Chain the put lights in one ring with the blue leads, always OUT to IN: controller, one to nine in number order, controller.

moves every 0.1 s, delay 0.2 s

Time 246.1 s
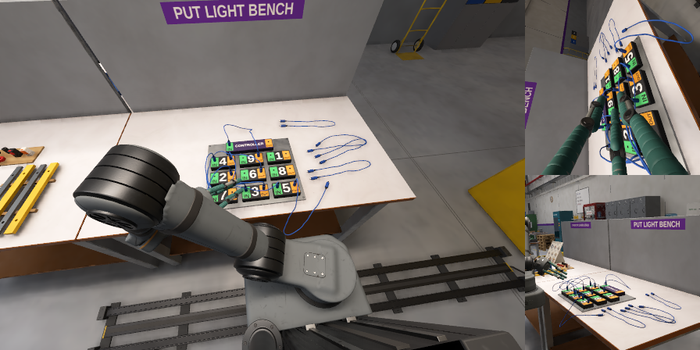C555 R474639340555544571555545429029e456551284 E492555

hold
hold
hold
B500498500
B500490500
B500479500
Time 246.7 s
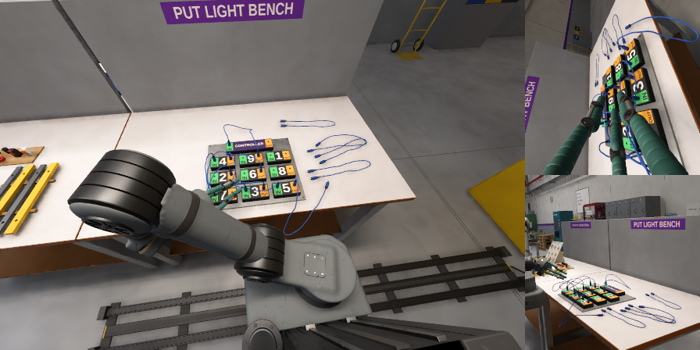C555 R474639340555544571556545430029e456552283 E492555

B500468500
B500459500
B500450500
B499443500
B499438500
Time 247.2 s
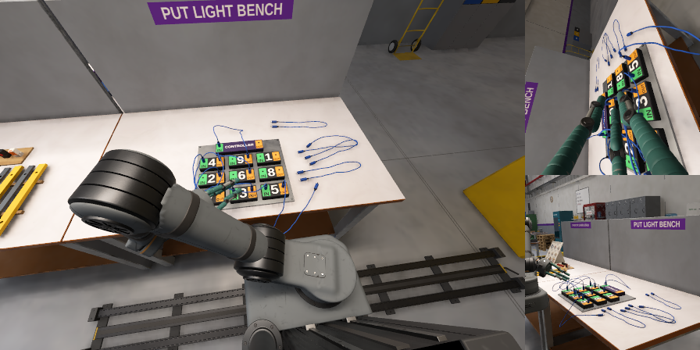C555 R474639340555544571555545430029e456552283 E492555

B500435499
R500500500 B500433499
B499433500
B499436500
B500440500
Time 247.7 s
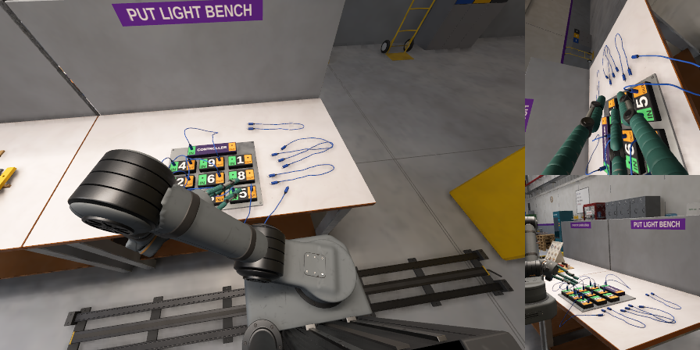C555 R474639339555544571555545430029e455552283 E492555

B500445500
B499451500
B499460500
B500470500
B500481500
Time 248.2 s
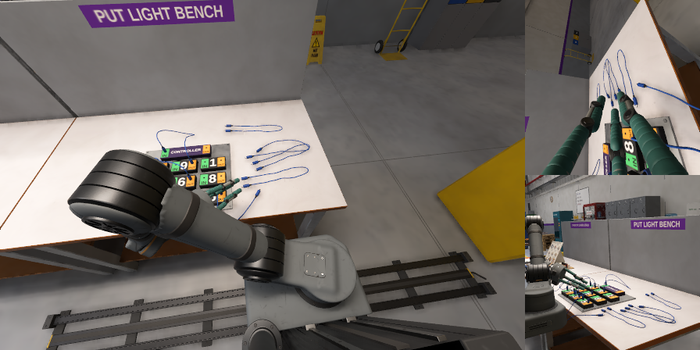C555 R473639340554544572555545430029e455552283 E492555

B500491500
R499500499500500500500
hold
hold
R500500500
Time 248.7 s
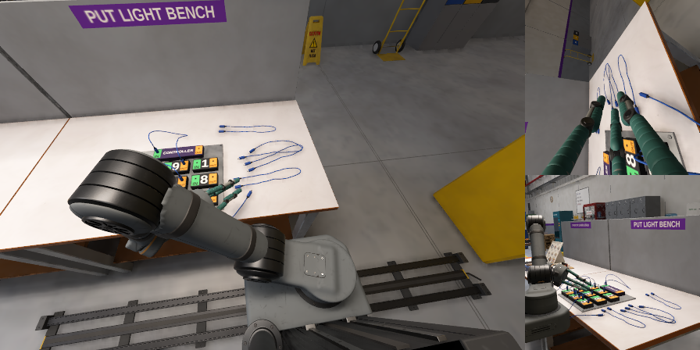C555 R474639340554544572556545430029e456551283 E492555

hold
hold
R500507500
R499515500
R498529500
